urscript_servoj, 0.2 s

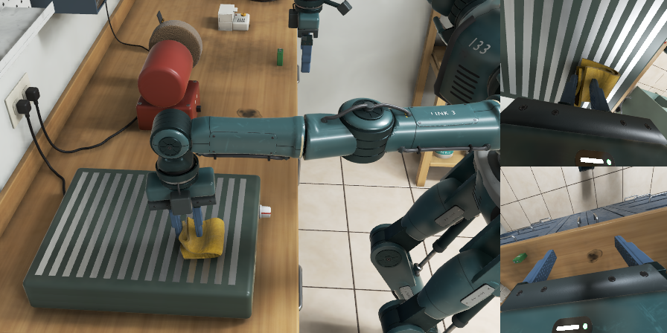R joints 101 51 -89 109 -80 97 -122, 429 -216 171, 0 0 -100, 0 100 0, 110. L joints 91 16 -84 11 -96 96 -87, 638 338 108, -6 -1 -100, -99 -14 6, 24. Torso joints 381. Camera 487 1044 818, 5 -78 -62, -100 -6 0
servoj([1.7713, 0.8969, -1.5528, 1.8981, -1.3945, 1.6951, -2.1281]) # right
rq_move(0) # right
servoj([1.5934, 0.2778, -1.4648, 0.1971, -1.6721, 1.6750, -1.5132]) # left
rq_move(199) # left
set_torso([0.381])

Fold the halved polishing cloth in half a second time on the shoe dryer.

servoj([1.7725, 0.8940, -1.5526, 1.8974, -1.3939, 1.6963, -2.1259]) # right
servoj([1.6177, 0.3000, -1.4564, 0.2416, -1.6774, 1.6888, -1.4912]) # left
